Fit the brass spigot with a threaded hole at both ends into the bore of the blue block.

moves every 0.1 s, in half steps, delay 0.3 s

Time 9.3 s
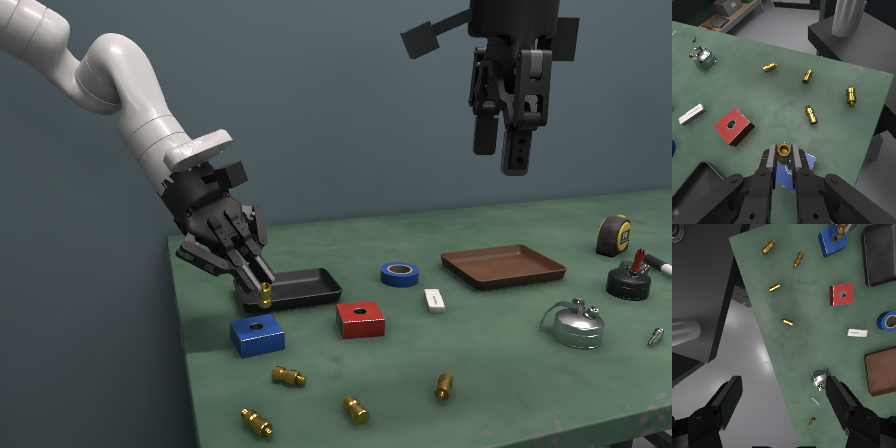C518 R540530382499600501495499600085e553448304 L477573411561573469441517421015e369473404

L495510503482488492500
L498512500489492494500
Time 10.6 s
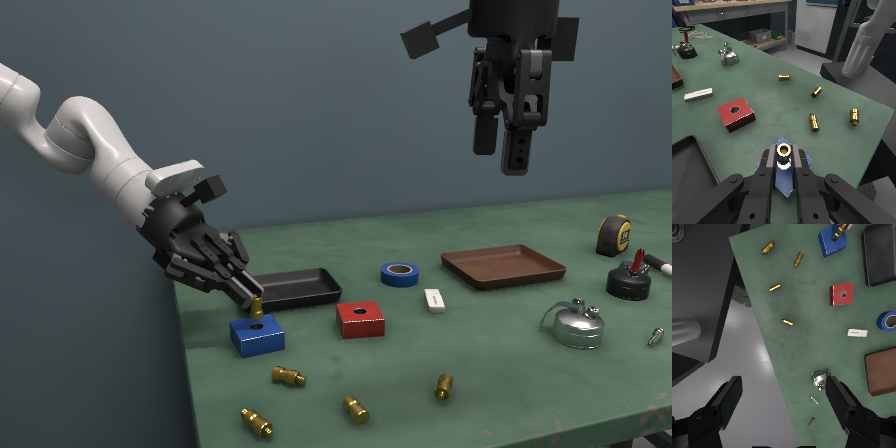C518 R540530382499600501495499600085e553448304 L474578412575556464457500410015e354489413

L500510498
L500512500
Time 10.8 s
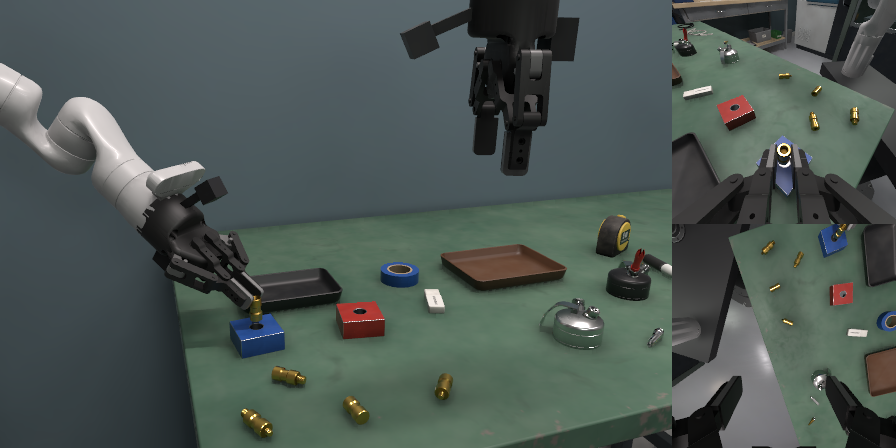C518 R540530382499600501495499600085e553448304 L473579413575556464457499410015e355489414

L500512500
L500510500
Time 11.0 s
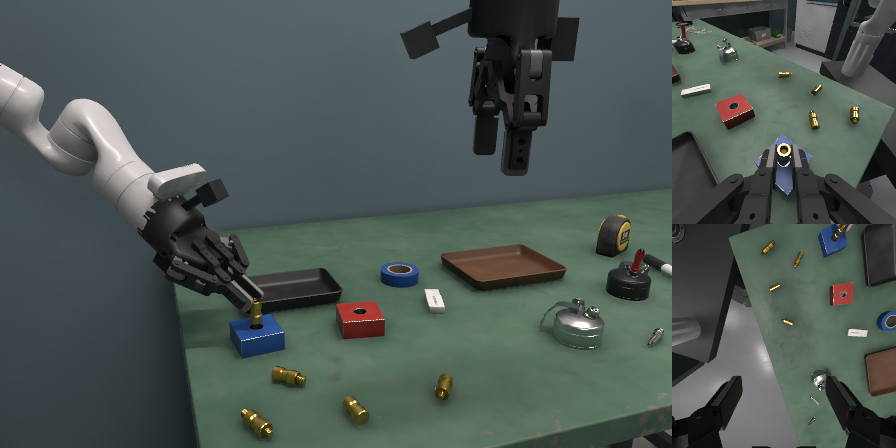C518 R540530382499600501495499600085e553448304 L473580413574556464457499410015e355490414

L498512502
L500512502
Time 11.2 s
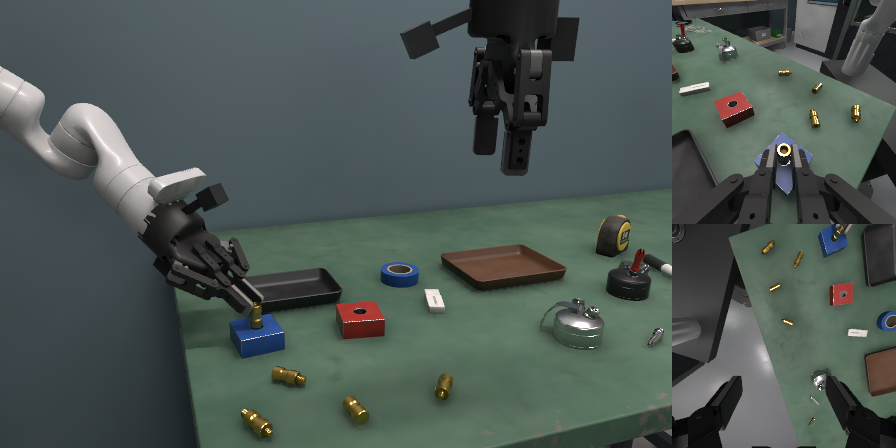C518 R540530382499600501495499600085e553448304 L473581413574556463457498410015e355491415

L500510502
L498510502
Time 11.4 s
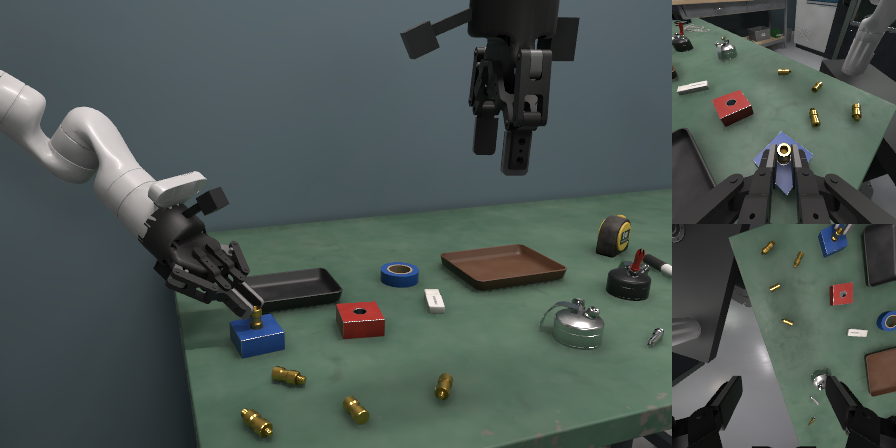C518 R540530382499600501495499600085e553448304 L473582413574556463457498410015e355492416

L498508502
L500506500
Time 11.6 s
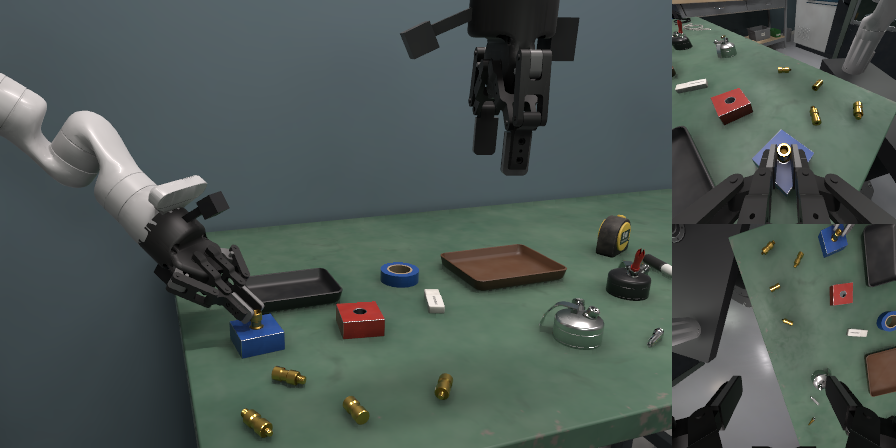C518 R540530382499600501495499600085e553448304 L473583413574556463457498410015e355492416

hold
hold
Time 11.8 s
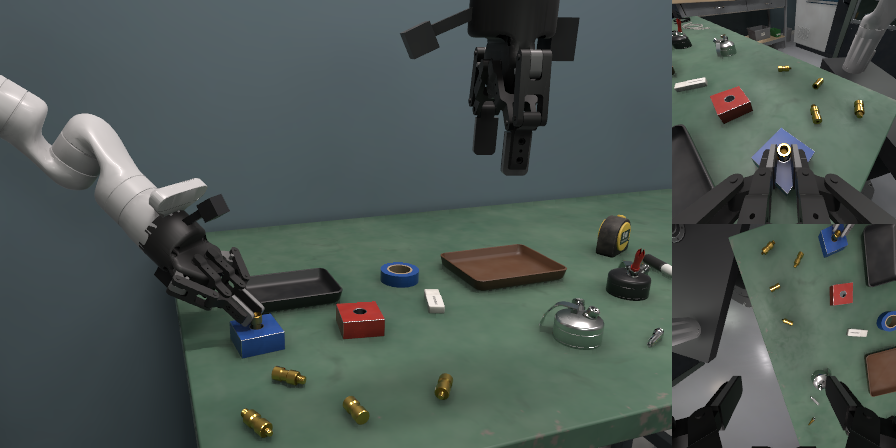C518 R540530382499600501495499600085e553448304 L473584413574556463457499410015e355493417

L500500500500500500500
hold
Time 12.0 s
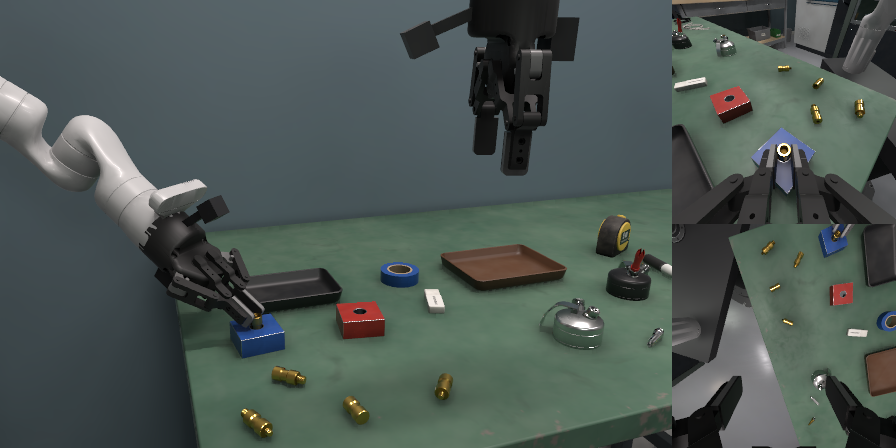C518 R540530382499600501495499600085e553448304 L473584413575556463457499410015e355494417

hold
hold
L500500500500500500525
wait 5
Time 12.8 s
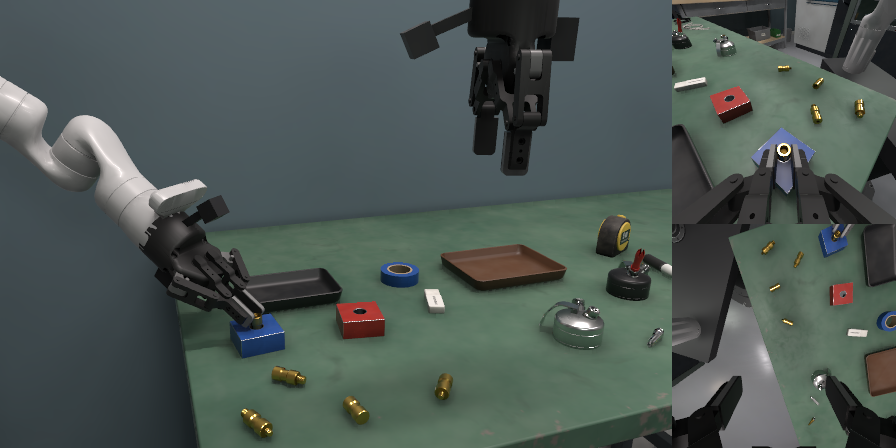C518 R540530382499600501495499600085e553448304 L473584413574556463457499410015e355494417

hold
hold
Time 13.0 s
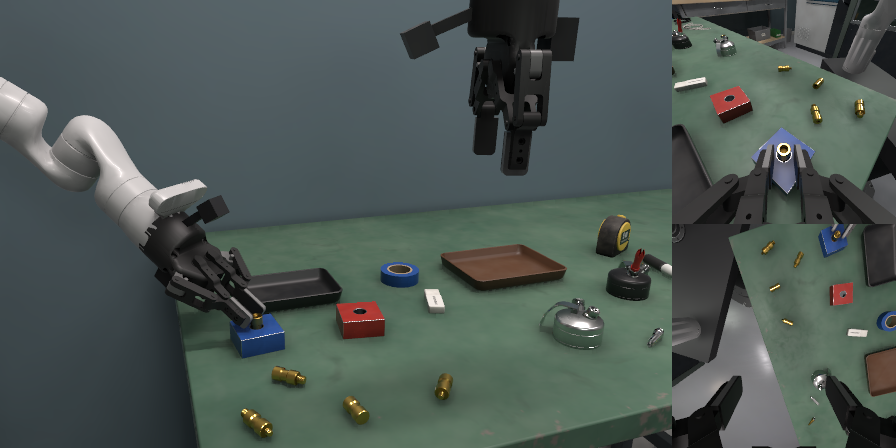C518 R540530382499600501495499600085e553448304 L473584413575556463457499410035e355494417

L500496500500500500540
L498482502500500502540
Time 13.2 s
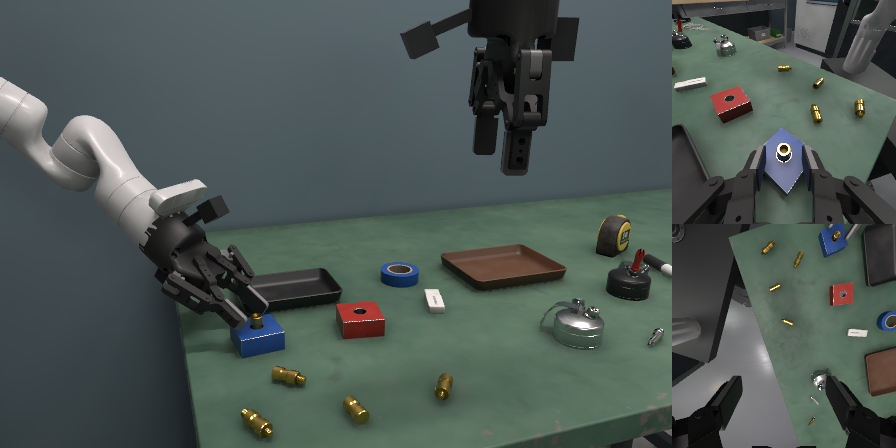C518 R540530382499600501495499600085e553448304 L473584413575556463457499410040e355494417

L491464506500500502540
L481442508500500500540
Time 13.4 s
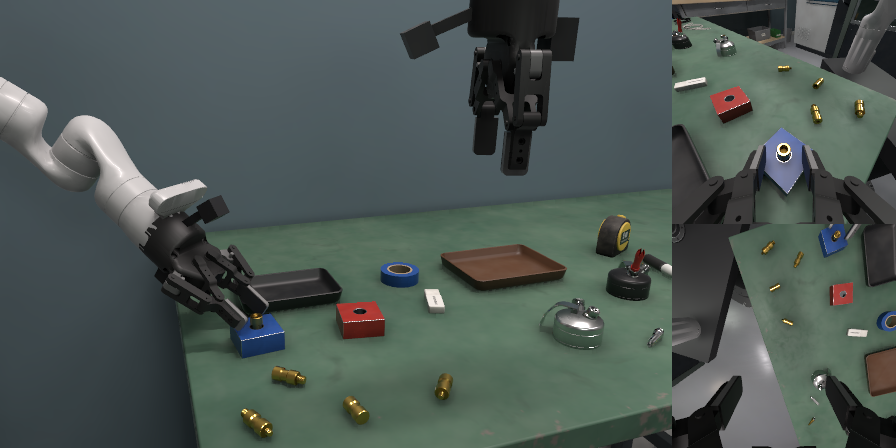C518 R540530382499600501495499600085e553448304 L473584413574556463457499410040e355494417

L470428514500500500534
L463424520
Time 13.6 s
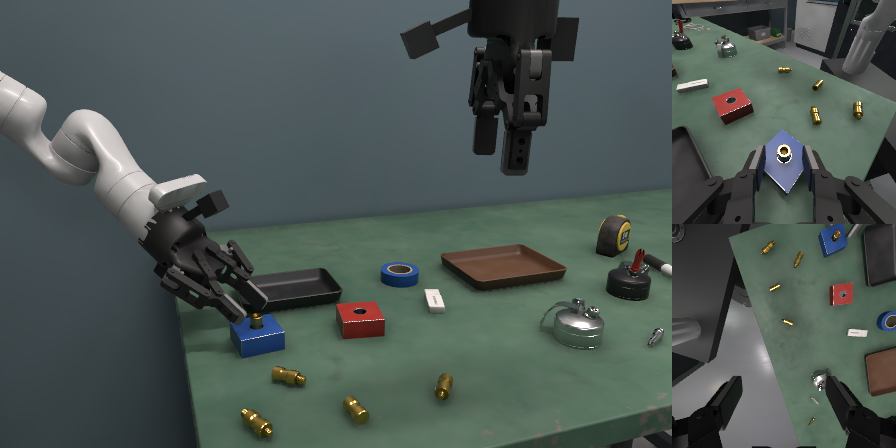C518 R540530382499600501495499600085e553448304 L473580413574556464457498410051e355490414

L461434520
L467450517
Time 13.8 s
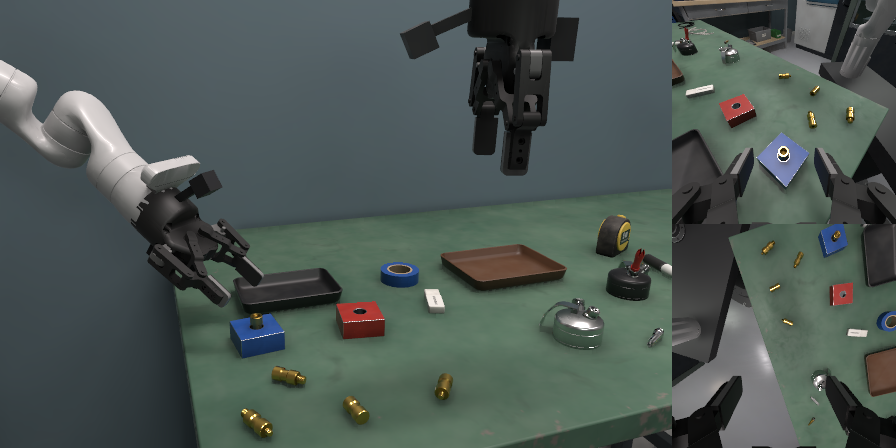C518 R540530382499600501495499600085e553448304 L470574414574556464457498410072e354488412

L476468511
hold
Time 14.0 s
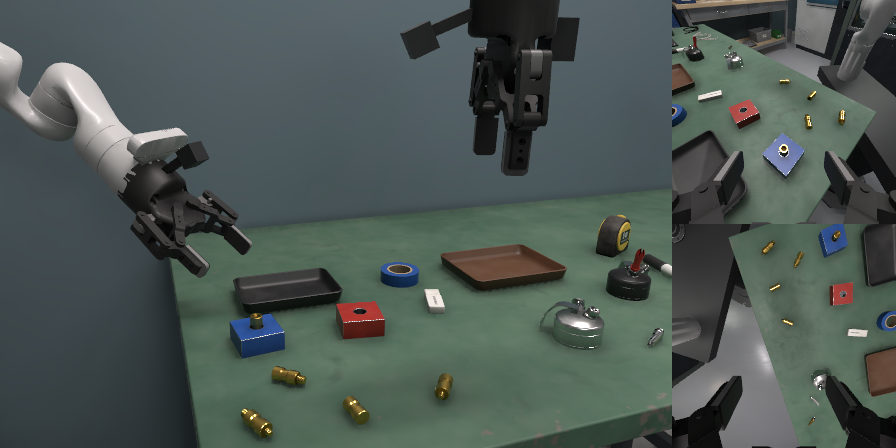C518 R540530382499600501495499600085e553448304 L465565417574557464457499410085e351481404

L498498500
hold
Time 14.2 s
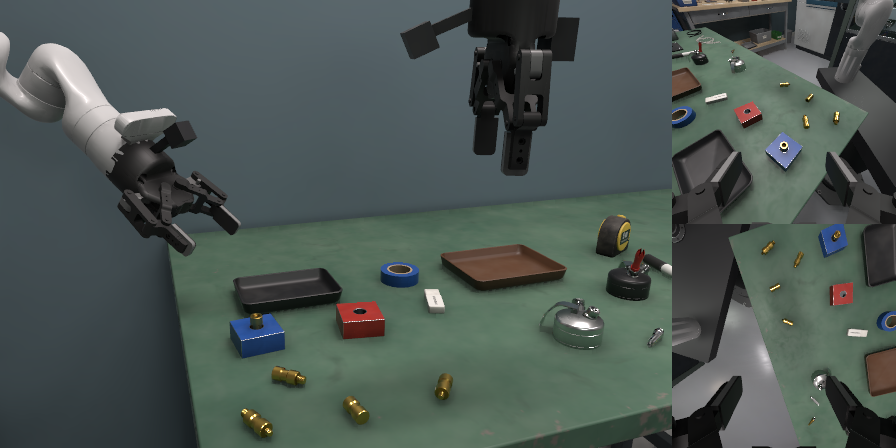C518 R540530382499600501495499600085e553448304 L463561418574557464457499410085e351480402

L500500500
hold
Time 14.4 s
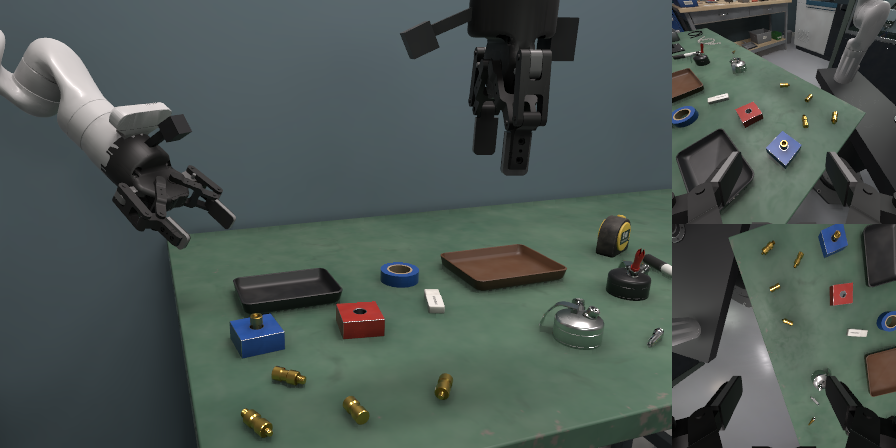C518 R540530382499600501495499600085e553448304 L462560419574557464457499410085e350479401

hold
hold
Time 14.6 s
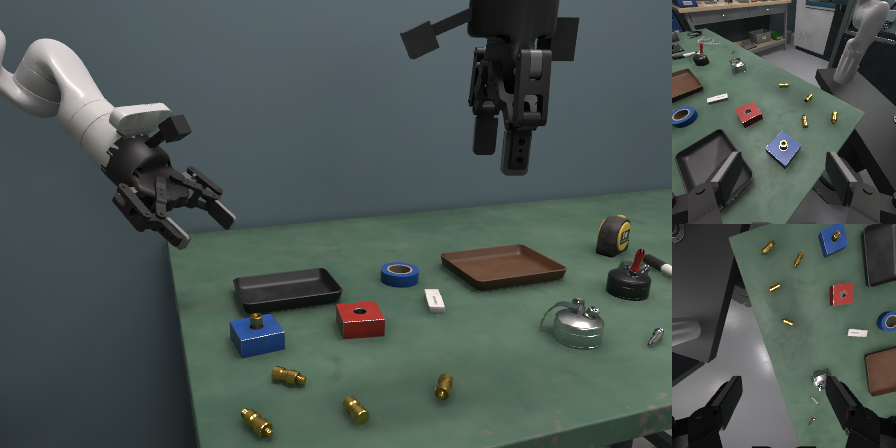C518 R540530382499600501495499600085e553448304 L462560418574557464457498410085e350479402

hold
hold
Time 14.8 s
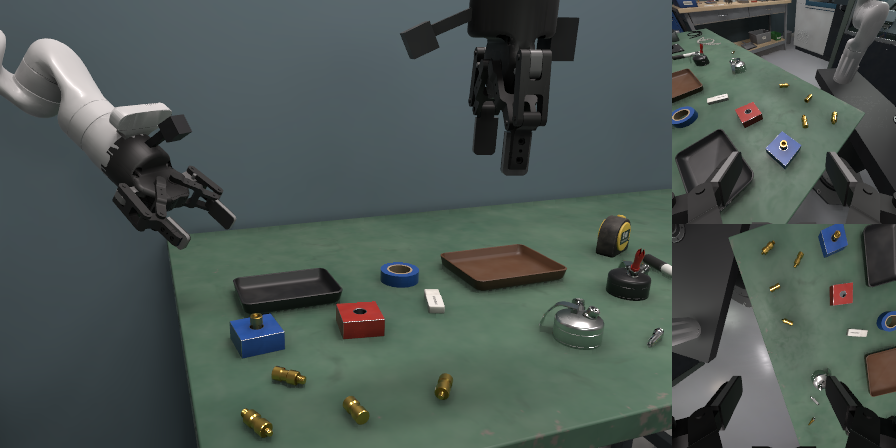C518 R540530382499600501495499600085e553448304 L462560418574556464457498410085e350479402

hold
hold
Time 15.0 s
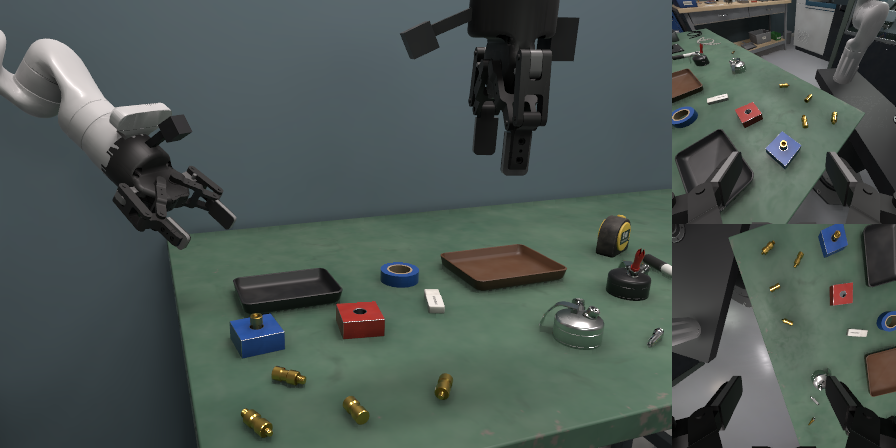C518 R540530382499600501495499600085e553448304 L462560418574556464457498410085e350479402

hold
hold
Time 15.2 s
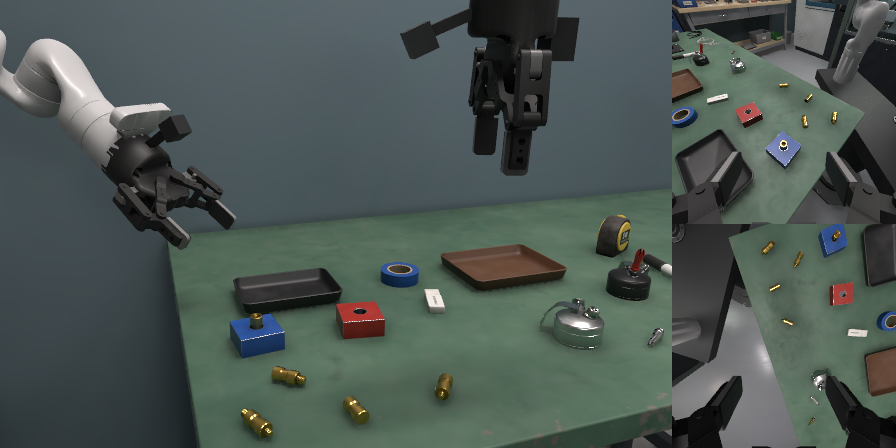C518 R540530382499600501495499600085e553448304 L462560418574556464457498410085e350479402

done
